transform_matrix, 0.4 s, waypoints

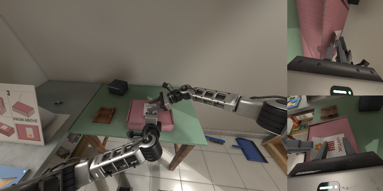R 513 -11 85, 0 83 -56, 100 1 2, 47. L 436 -9 96, 91 0 -40, 40 0 91, 14. Base. Head 4 41. Camera 123 6 507, 75 5 -66, 7 -100 0
right matrix: -0.020 1.000 0.003 0.513 0.560 0.009 0.829 -0.011 0.829 0.018 -0.560 0.085; gripper: 0.047
left matrix: -0.001 0.404 0.915 0.436 1.000 0.001 0.001 -0.009 0.000 0.915 -0.404 0.096; gripper: 0.014
base: 0.000 0.000 0.000
head: 0.069 0.719

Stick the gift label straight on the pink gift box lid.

right matrix: -0.032 0.999 0.012 0.511 0.573 0.009 0.819 -0.012 0.819 0.033 -0.573 0.076
left matrix: -0.002 0.405 0.915 0.421 1.000 0.000 0.003 -0.008 0.001 0.915 -0.405 0.105
